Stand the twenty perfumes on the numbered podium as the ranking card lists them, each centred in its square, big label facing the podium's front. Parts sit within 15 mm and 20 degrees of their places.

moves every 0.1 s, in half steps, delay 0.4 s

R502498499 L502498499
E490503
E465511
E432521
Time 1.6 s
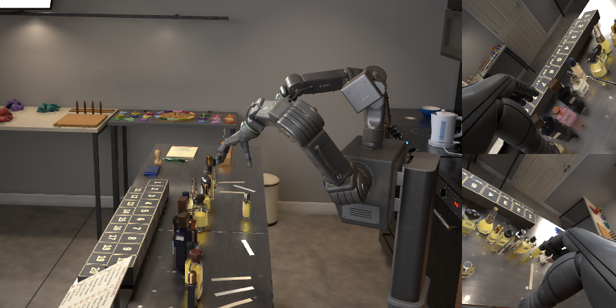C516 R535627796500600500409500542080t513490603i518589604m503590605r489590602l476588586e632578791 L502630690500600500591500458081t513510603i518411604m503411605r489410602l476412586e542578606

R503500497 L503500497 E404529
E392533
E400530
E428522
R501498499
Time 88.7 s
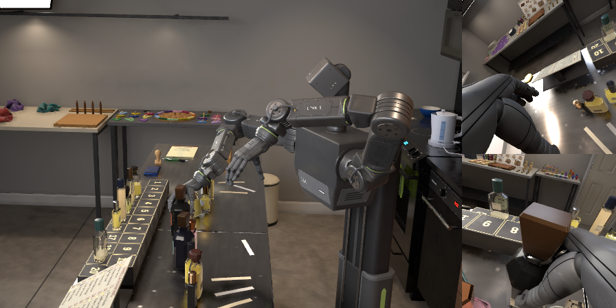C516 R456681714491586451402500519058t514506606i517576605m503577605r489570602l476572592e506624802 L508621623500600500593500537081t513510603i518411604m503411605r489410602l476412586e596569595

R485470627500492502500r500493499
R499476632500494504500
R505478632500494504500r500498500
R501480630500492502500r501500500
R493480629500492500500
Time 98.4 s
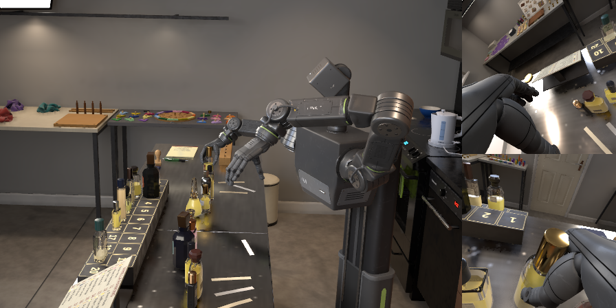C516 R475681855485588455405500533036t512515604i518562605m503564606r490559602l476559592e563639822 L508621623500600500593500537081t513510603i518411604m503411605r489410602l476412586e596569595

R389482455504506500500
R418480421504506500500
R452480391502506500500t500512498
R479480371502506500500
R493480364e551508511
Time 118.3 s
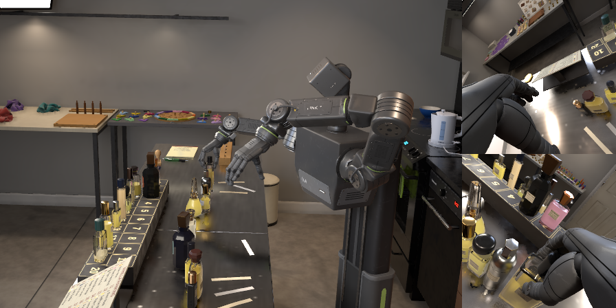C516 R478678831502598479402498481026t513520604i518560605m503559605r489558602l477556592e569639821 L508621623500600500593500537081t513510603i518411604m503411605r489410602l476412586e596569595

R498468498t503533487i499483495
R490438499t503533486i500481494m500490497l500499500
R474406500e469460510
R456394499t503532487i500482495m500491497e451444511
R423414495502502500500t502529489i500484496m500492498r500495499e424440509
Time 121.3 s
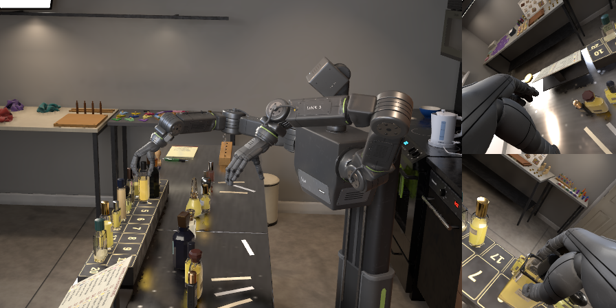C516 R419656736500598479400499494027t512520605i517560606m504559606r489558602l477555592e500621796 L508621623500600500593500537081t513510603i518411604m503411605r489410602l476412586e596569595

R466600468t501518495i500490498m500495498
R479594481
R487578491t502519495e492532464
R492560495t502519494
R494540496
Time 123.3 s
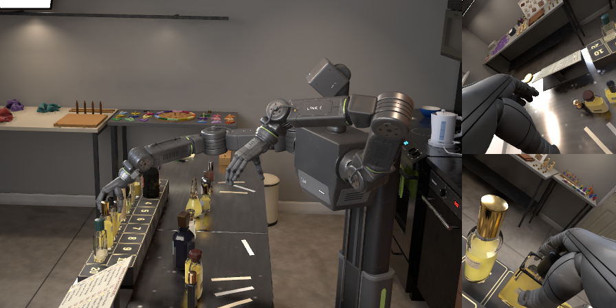C516 R396682714499598479400499497046t513509605i518569606m504568605r489569602l477571592e485632763 L508621623500600500593500537081t513510603i518411604m503411605r489410602l476412586e596569595

R502468502t500497500i500503500m499503500r500503500l500503500
R504436502t500491500i500508500m499509500r500508500l500508498
R506398500t500486500i500513500m500514500r500513500l500511496
R518382499498502500500t500484499i500515499m500516500r500513500l500511495
R552396496492508501500r500510499l500508496e516454551
R592428496486514501500r500506499e528468586
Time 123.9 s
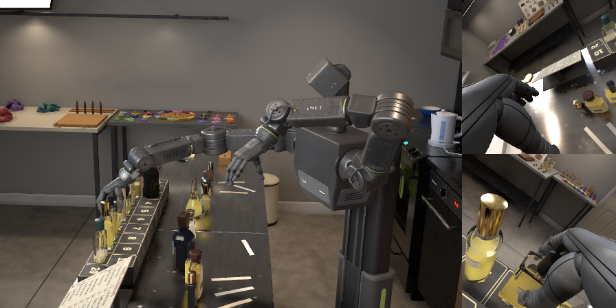C516 R396682714499598479400499497047t513509605i518570606m504569605r489570602l477572592e485631763 L508621623500600500593500537081t513510603i518411604m503411605r489410602l476412586e596569595

R624464496482520501500e541484605
R640488494476524502500e547500603
R646500492474528502500e546508589
R648506490474528502500e545510577
R648506490474528500500
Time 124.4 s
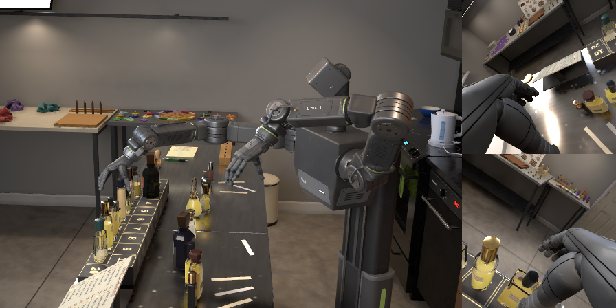C516 R403661714498597476400498501080t513491604i518587605m503587605r489587602l477586587e487623772 L508621623500600500593500537081t513510603i518411604m503411605r489410602l476412586e596569595

R644506490474524500500
R624504492480520499500
R600504493486514499500
R562504496
hold
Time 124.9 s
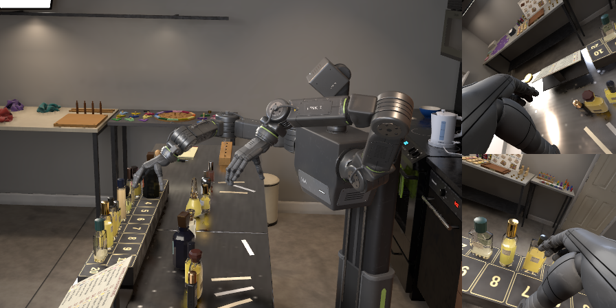C516 R432660712488591460402497521080t513491604i518587605m503588605r489588602l477587586e497623791 L508621623500600500593500537081t513510603i518411604m503411605r489410602l476412586e596569595

hold
R504500500
hold
R504498500 B500501500
B500508500
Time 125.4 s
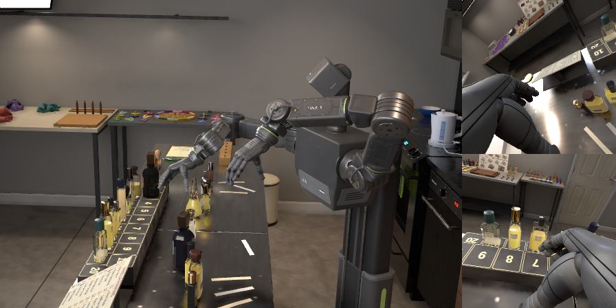C516 R451660710484587453405499531080t513491604i518587605m503588605r489588602l477587586e501625797 L508621623500600500593500537081t513510603i518411604m503411605r489410602l476412586e596569595

B501522500
B502537500
B502548500
B502553500
B503551500
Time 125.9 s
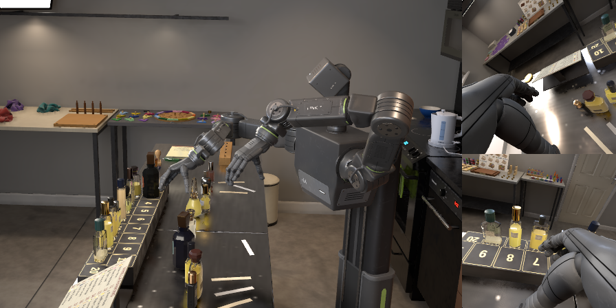C516 R451661710484587452405500531080t513491604i518587605m503588605r489588602l477587586e502625796 L508621623500600500593500537081t513510603i518411604m503411605r489410602l476412586e596569594

B502543500
B501530499
B501515499
hold
R499500510498500500500
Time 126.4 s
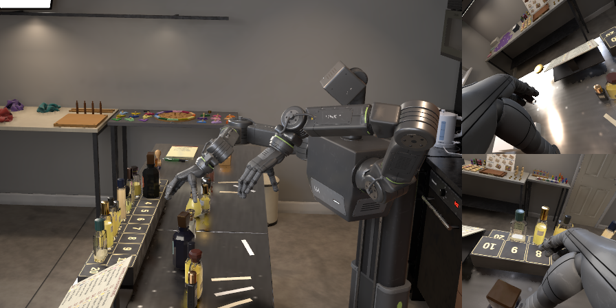C516 R460660685484587453405499531080t513491604i518587605m503588605r489588602l477587586e509625773 L517621598500600501593500537081t513510603i518411604m503411605r489410602l476412586e605569571

R500500502
hold
hold
hold
hold
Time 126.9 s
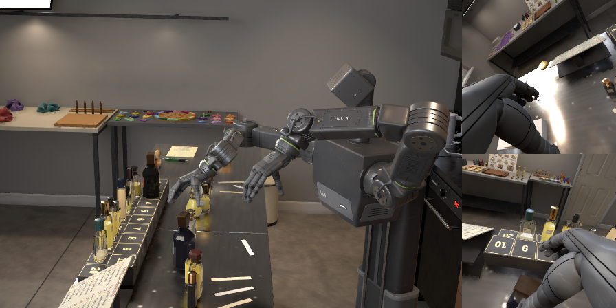C516 R462661680484587453405500531080t513491604i518587605m503588605r489588602l477587586e513625766 L518621593500600500593500537081t513510603i518411604m503411605r489410602l476412586e606568564

hold
R500528506
R500560506
R502592504
R502606502
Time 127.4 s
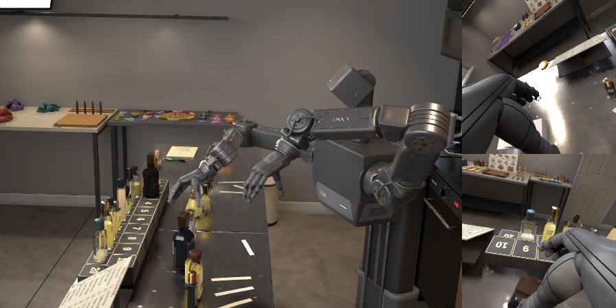C516 R462660679484587453405500531080t513491604i518587605m503588605r489588602l477587586e512625766 L519621592500600500593500537081t513510603i518411604m503411605r489410602l476412586e607569564

R502606500
R502596502
R504578502e495524490
R504560502t500506501i499495501m500497500r500496500l500499500
R504542500t500511501i499490501m500492500r500491500l500495503
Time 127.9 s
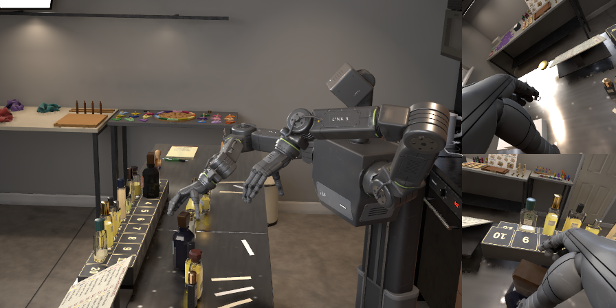C516 R461674680484587453405500531080t513491604i518587605m503588605r489588602l477587586e513630766 L518621592500600500593500537081t513510603i518411604m503411605r489410602l476412586e607569564

R502528500t500514500i500487500m500488500r500487500l500493504
R502514500t500511500i500490500m500488500r500487500
Rt500498500i500490500m500488500r500488500l500493503
Rt500512500i500495500m500499500r500497500l500493502
Rt501538494i499484499m500494499
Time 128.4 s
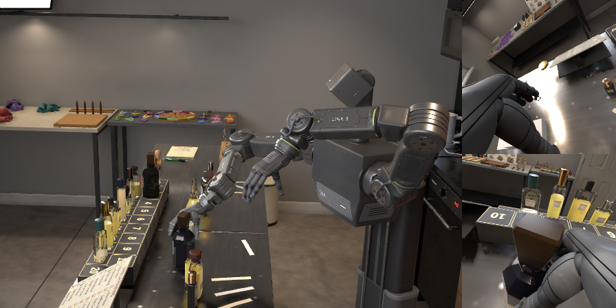C516 R462690680484587452405500531073t513497605i517582606m503584605r489584602l477585587e512635764 L518621592500600500593500537081t513510603i518411604m503411605r489410602l476412586e607569564

Rt504559480i499475496m500490498
Rt505559475i499467494m500484497
Ri499463492m501479496r500499500l500499500
Ri499461492r500498500l500497500
hold
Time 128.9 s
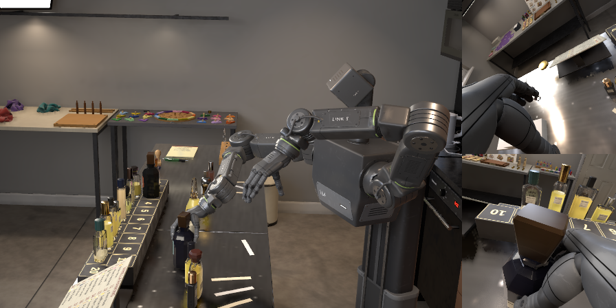C516 R462692680484586452405500531059t513503604i518575605m503575605r489571602l477574592e512636764 L518621592500600500593500537081t513510603i518411604m503411605r489410602l476412586e607569564

Rl500499500
hold
R502498502
R502486502
R502472502
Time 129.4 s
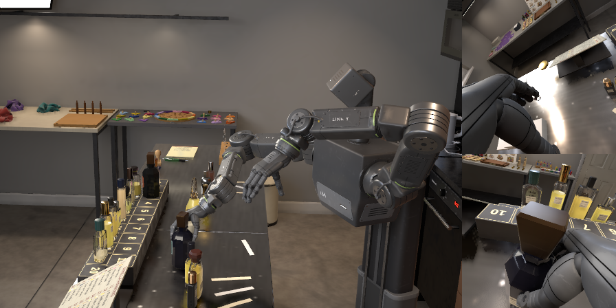C516 R462692680484587452405500531057t513507604i518577605m503577605r489570602l477570592e512636764 L518621592500600500593500537081t513510603i518411604m503411605r489410602l476412586e607569564

R502446500m501478496r501491499
R502432500
R504440500
R504464500t508556474r501494500
Rr500496500
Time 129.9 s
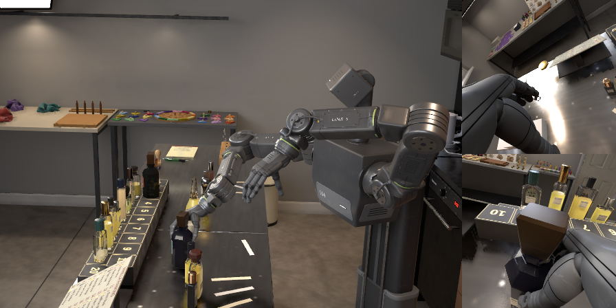C516 R461691680484587453405500531057t511507604i518577605m503578605r489570602l477571592e512636764 L518621592500600500593500537081t513510603i518411604m503411605r489410602l476412586e607569564

Rt508555475i499462492
Rt506550480i499468494m502481497
Rt505545485i499471496m502483498r501497500
Rt503541488i499473497m502484498r501498500
R492490505500498500500t503537491i499476498m501485498r501499500
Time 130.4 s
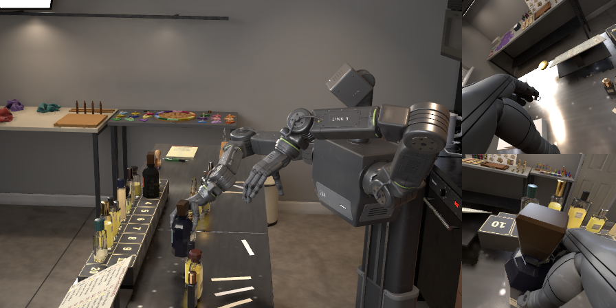C516 R461682680484587453405500531057t512507605i518577605m502577605r489568602l477571592e512633765 L518621592500600500593500537081t513510603i518411604m503411605r489410602l476412586e607569564

R473482512500496500500t503536492i499474498r500498500
R445470522500492502500t503535492m501486499
R422460532500486502500t503539490i500473497m501485498
R406452539500482502500t505551481i500467494m501482497e500472504
R401448541500480502500t506556476i499463492m501480496
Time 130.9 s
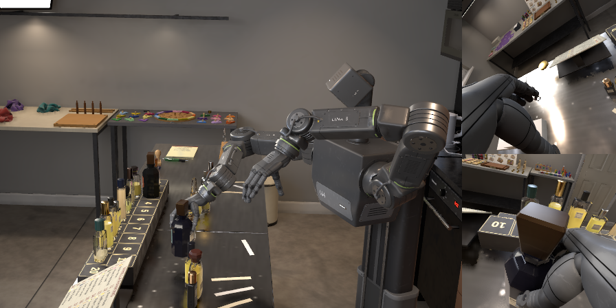C516 R461682680484587453405500531058t513506605i517577605m503577605r489569602l477571592e512633765 L518621592500600500593500537081t513510603i518411604m503411605r489410602l476412586e607569564

R399446541500480504500t506557474i499462491m501479496
R398446539500480504500r501497499
R398452539500482504500t506555476i499462492
R398458539498482502500t506551480i498467494m502481497r500495499
R410480534498486502500t506546485i497471496m501483498
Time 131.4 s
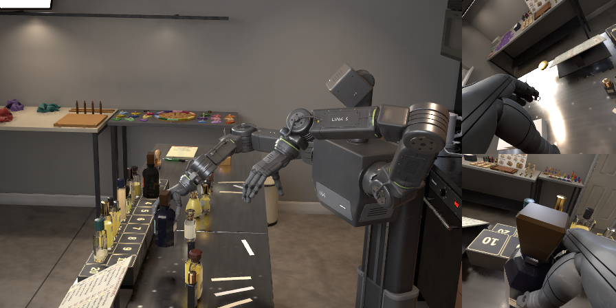C516 R445675686490587452402500521057t513506605i518576605m503576605r489568602l477571592e513628767 L518621592500600500593500537081t513510603i518411604m503411605r489410602l476412586e607569564

R436514527500490502500t506542488i498474497m501485498r500497500
R463540515t505538490i498476497m501486498r501499500
R486548507500498502500t503536492
R498538502t503535492i499474498m502487499
R504528500t503540489i499472496m502485498r500498500
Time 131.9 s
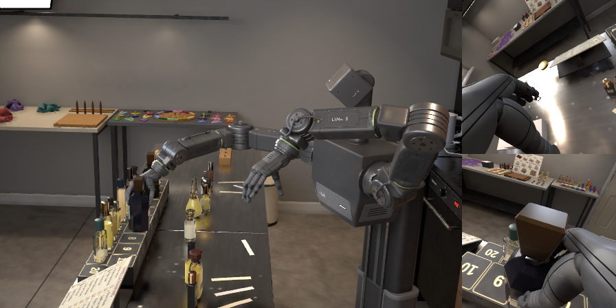C516 R423666695496587450400499507057t512506605i518577605m503577605r489568602l477571592e508626761 L518621592500600500593500537081t513510603i518411604m503411605r489410602l476412586e607569564

R506520498t501522498i499486500m501493500r500499500
R504510498t500501500i499500500m499500500r500501500
Rt500499500i500501500m500501500l500501500
Rt500499500i500502500m500502500r500502500l500502500
Rt500499500i500501500m500502500r500503500l500503500
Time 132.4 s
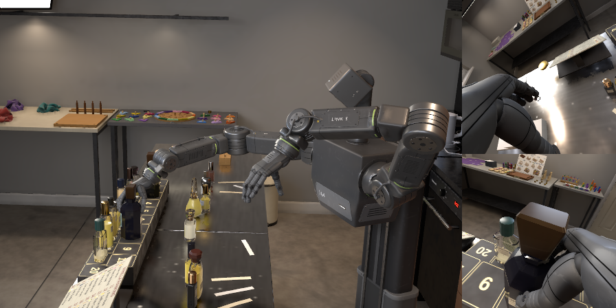C516 R417675697496586450400498504058t514506605i518577605m503576605r489568602l477571592e506630758 L518621592500600500593500537081t513510603i518411604m503411605r489410602l476412586e607569564

Rt500498499i500502500m500502500r500503500l500503500
Rt499492499i500507500m500507500r500509500l501505499
Rt499487499i500508499m501510500r500512500l500510496
Rt499488499i500506499r500512500l500510496
R504498500t500494499r500508500l500508496
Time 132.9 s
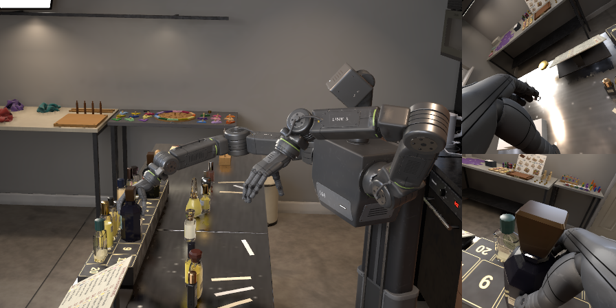C516 R417677696496586450400498505063t514503605i518580605m502579605r489570602l476573592e506630758 L518621592500600500593500537081t513510603i518411604m503411605r489410602l476412586e607569564

Rt500499500r500506500
R504484500l500502499
R504456500i500499500m500499500e500480502
R502420500t500501500e502468504
R502388500i500499500e498458502
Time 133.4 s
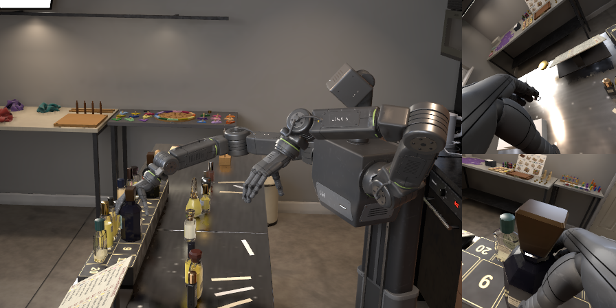C516 R417677696496586450400498505080t513490603i518589604m503589605r489585602l476585587e506631758 L518621592500600500593500537081t513510603i518411604m503411605r489410602l476412586e607569564

R504368498t500504501i500492501m500495500r500494500l500496502
R506360494t500509501i500486501m500489500r500489500l500492504
R510378473502500500500t500514501i500486501m500488500r500488500l500492504
R516414437502502500500t500513500i500488500m500488500r500488500l500493503
R519462402504502500500t499511500i500495500m500489500r500494500l501490502
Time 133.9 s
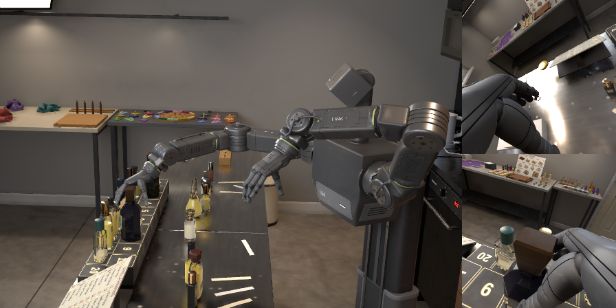C516 R417666697496587450400498505080t513491603i518588604m503589605r489589602l476587586e507626759 L518621592500600500593500537081t513510603i518411604m503411605r489410602l476412586e607568564

R518506380504504502500t499505500i500496500m500495500r500495500l501496501e468488440
R517534370506504502500t500502500i500499500m501500500r500496500l500496500
R521548372t501512499i500493500m500498500
R542554383504504502500t500501500i500499500m500498500
R569556403504504502500t500509499i500496499m500496499
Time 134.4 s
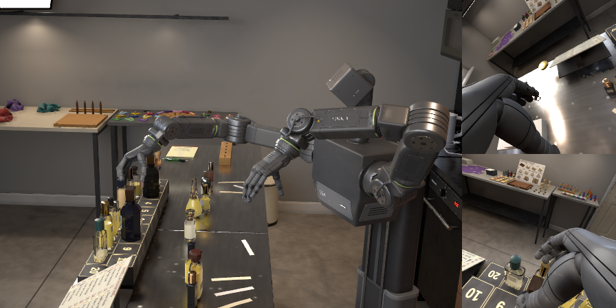C516 R419644688496587451400498506051t513507605i518570605m503572605r489572602l477575592e504619754 L518621592500600500593500537081t513510603i518411604m503411605r489410602l476412586e607569564

R597554425506504502500t500496500i500503500m500499500
R614554446t500496500e500508500
R621552459504504500500e500510502
R624554465504504500500e500512502
R626554467506504500500
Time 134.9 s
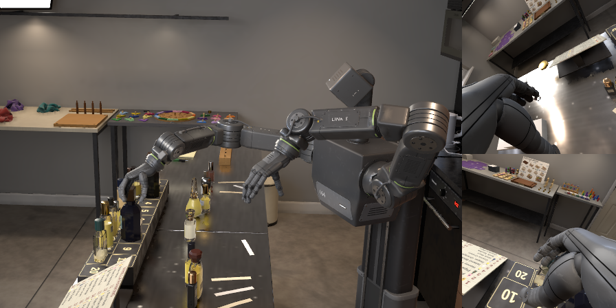C516 R425654662494589455400497509039t513515604i518565605m503568605r489569602l477571592e498620742 L518621592500600500593500537081t513510603i518411604m503411605r489410602l476412586e607569564

R626554465
R616550470504502498500
R598542475e490504473
R569530483e492490474
R537516491502500500500
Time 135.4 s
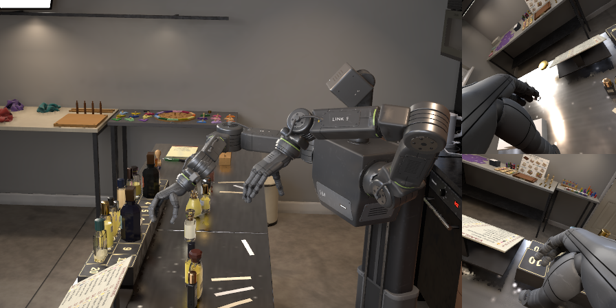C516 R450666652491590458401496512044t513511604i518568606m503568605r489569602l477571592e498622742 L518621592500600500593500537081t513510603i518411604m503411605r489410602l476412586e607569564

hold
R504500502
hold
hold
hold
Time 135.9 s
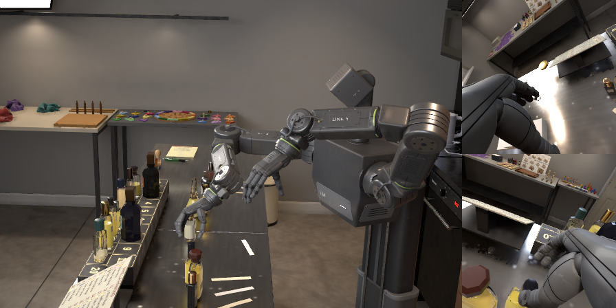C516 R469674647491591460401496513044t513511604i518568606m503568605r489569602l477571592e497624737 L518621592500600500593500537081t513510603i518411604m503411605r489410602l476412586e607569564

hold
R500500502
hold
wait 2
R504520502
R504542502
